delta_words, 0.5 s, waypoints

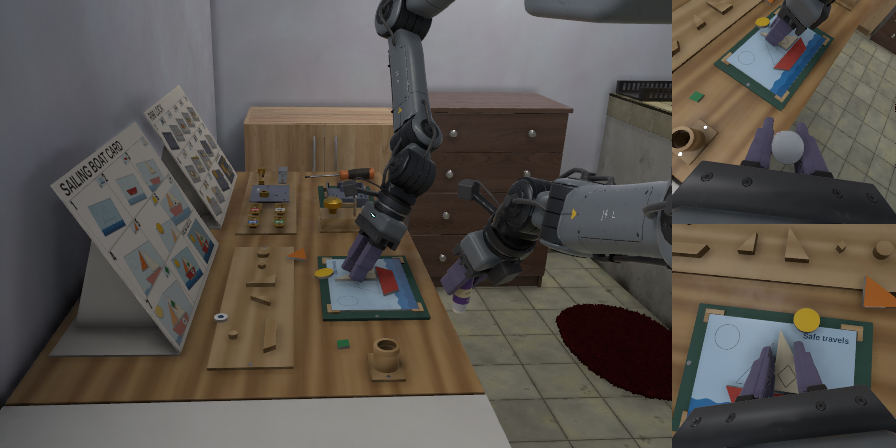R 43 479 1030, -48 87 -14, -35 -4 94, 28. L 198 411 849, -31 78 55, 87 0 49, 29. Base. Camera 508, 1 35 94, 100 -2 0

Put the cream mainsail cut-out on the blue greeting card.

R up 2 tipaway 0 open 7 L right 0 close 13 B500500500
